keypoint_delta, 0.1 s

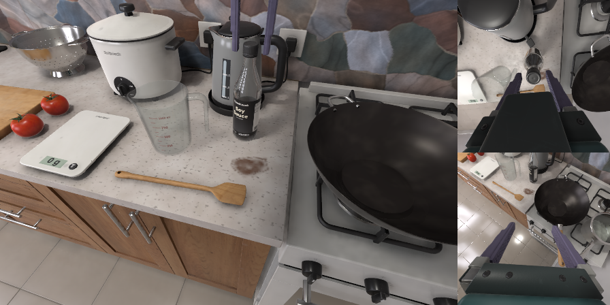R 241 42 -22, -25 74 62, 95 6 31, 80. L 45 164 454, 0 100 0, 96 0 -28, 52. Camera 396, 0 72 69, 100 0 0

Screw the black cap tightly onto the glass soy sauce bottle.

R500501500 L500499500500501500500501500
